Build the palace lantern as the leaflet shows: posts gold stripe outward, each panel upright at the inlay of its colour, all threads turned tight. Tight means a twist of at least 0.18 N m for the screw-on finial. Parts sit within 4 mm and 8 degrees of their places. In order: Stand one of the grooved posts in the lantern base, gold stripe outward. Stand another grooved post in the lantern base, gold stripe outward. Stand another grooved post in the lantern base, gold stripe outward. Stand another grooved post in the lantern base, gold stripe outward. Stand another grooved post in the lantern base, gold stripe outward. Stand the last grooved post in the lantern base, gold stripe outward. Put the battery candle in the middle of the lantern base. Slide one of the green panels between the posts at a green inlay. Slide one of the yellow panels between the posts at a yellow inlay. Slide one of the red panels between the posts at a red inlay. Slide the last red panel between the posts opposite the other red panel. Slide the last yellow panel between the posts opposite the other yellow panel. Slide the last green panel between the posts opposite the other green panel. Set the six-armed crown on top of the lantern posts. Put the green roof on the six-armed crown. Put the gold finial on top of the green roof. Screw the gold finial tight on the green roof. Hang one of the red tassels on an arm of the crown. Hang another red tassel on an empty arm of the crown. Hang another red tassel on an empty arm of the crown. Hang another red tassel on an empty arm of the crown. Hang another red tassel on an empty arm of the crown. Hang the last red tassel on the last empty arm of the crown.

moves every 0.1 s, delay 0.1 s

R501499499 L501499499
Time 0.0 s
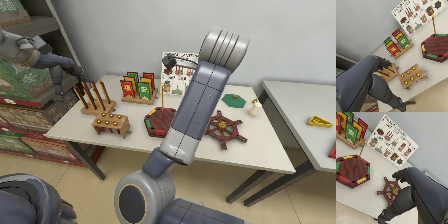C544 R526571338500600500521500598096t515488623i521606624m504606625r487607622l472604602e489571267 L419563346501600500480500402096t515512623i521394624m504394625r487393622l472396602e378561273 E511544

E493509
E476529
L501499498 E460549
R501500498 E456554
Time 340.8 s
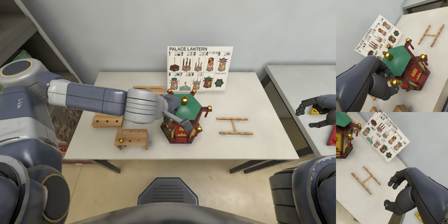C557 R626602307500600500476500597036t514521624i524572625m506572625r491540566l479539560e611596226 L502608313500600500449500414008t515470624i515440625m507455563r490457556l478459551e413559312 E500557

hold
hold
L498501499
L498502500
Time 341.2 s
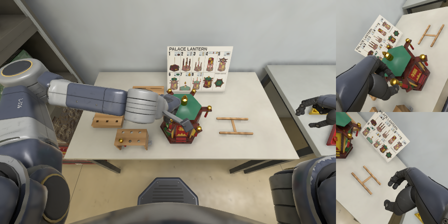C557 R625602307500600500476500597036t514521624i524572625m506572625r491540566l479539560e610596226 L502608313500600500449500414008t515470624i515440625m507455563r490457556l478459551e412559312 E500557

L499503500
L499503499
L499504498
L499505499
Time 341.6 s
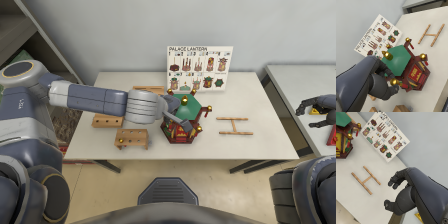C557 R626602307500600500476500597036t514521624i524572625m506572625r491540566l479539560e610596226 L502610314500600500449499414008t515470624i515440625m507455563r490457556l478459551e412560311 E500557

L499503499
hold
hold
hold
L499510498
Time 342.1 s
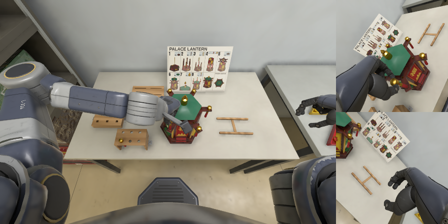C557 R626602307500600500476500597036t514521624i524572625m506572625r491540566l479539560e610596226 L502611314500600500449500414008t515470624i515440625m507455563r490457556l478459551e412561311 E500557

L499520499
L499526499501500499500t502488497e499514497
L498529499e499515496
L498527499e500515496
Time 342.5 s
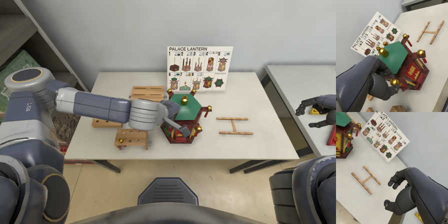C557 R625603307500600500476500597036t514521624i524572625m506572625r491540566l479539560e610596226 L502621313500600500449500414008t515470624i515440625m507455563r490457556l478459551e412567310 E500557

L499522498e501511498
L499515498
L499510499
hold
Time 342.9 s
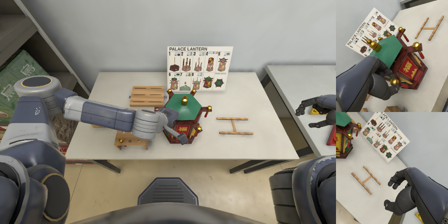C557 R626602307500600500476500597036t514521624i524572625m506572625r491540566l479539560e610596226 L502630313500600500448500414008t516470624i515439625m507455563r490457556l478459551e412571309 E500557

hold
L499500499
hold
Lt501491498i501508498
Lt500497499i500503499
Lt500501500i500499500
Lt500502500i500498500
Lt500503500i500497500
Lt500504500i500496500
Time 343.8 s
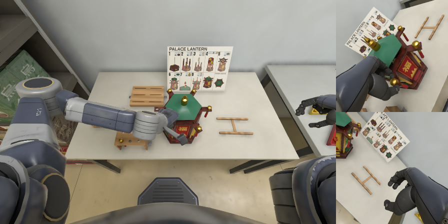C557 R626602307500600500476500597036t514521624i524572625m506572625r491540566l479539560e610596226 L502630313500600500449500414011t516472624i515437626m507455563r490457556l478459551e412571309 E500557

Lt500506500i500492500m500502503r500502504l500500503
Lt500503500i500492500m500501503l500501503
Lm500501508r500502507l501502506
Li500499500m500501507
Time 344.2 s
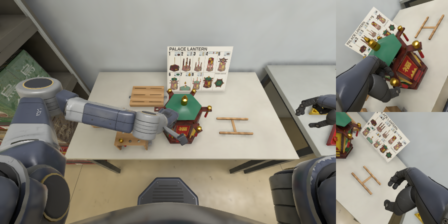C557 R626602307500600500476500597036t514521624i524572625m506572625r491540566l479539560e610596226 L502630313500600500449500414019t515476624i515429626m507456567r490459560l478460555e412571309 E500557

L499498499i500501500m500500506r500500502l500500503
L499487499500498500500m500500504r500500502l500500502
L497475499500496500500r500500502l500500502
L486473498500491500500r500501503e496488500
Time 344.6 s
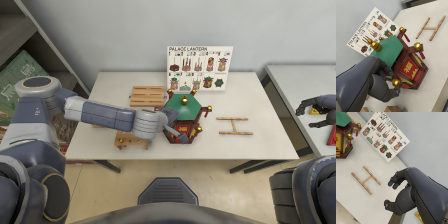C557 R626602307500600500476500597036t514521624i524572625m506572625r491540566l479539560e610596226 L502625314500600500451500413018t515476624i515429626m507457574r490459564l478460558e412569310 E500557

L475477497500485500500e490489497
L468489497500482500500e486496493
L464503497500482500500
L458514497500482500500
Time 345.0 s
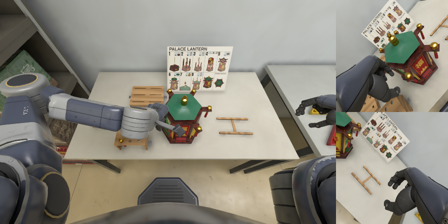C557 R625602307500600500476500597036t514521624i524572625m506572625r491540566l479539560e610596226 L489620313500600500474501403018t515476624i516430626m507457574r490460566l479460559e405568307 E500557

L453519496500482500500e469508473
L450521496500482500500e466503468
L450521496500482501500e467502466
L450521496500482501500e469502462
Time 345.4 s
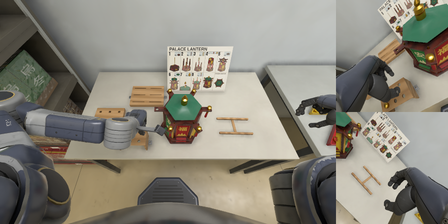C557 R626602307500600500476500597036t514521624i524572625m506572625r491540566l479539560e611596226 L468629312500600500502500400018t515476624i516430626m507457574r490460566l479460559e390570293 E500557

L451521496500482500500e471499459
L455522497500482500500e477500463
L460522497500482500500e486503470
L466526497500483500500
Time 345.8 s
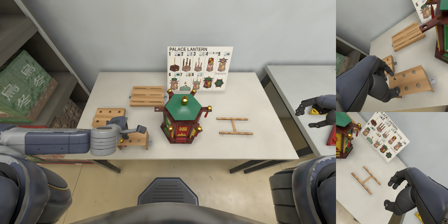C557 R626602307500600500476500597036t514521624i524572625m506572625r491540566l479539560e611596226 L448639311500600501530500405018t515476624i516430626m507457574r490460566l479460559e380571276 E500557

L471531498500484500500
L481535499499487500500
L490534499500491501500e506521498
L496526499500495501500e506515502
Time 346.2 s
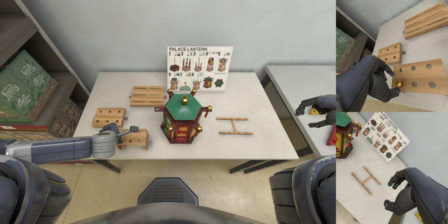C557 R626602308500600500476500597036t514521624i524572625m506572625r491540566l479539560e611596226 L439654311500600500548500412018t515476624i516430626m507457574r490460566l479460559e379578270 E500557

L500517499e503509502
L500508499
hold
hold
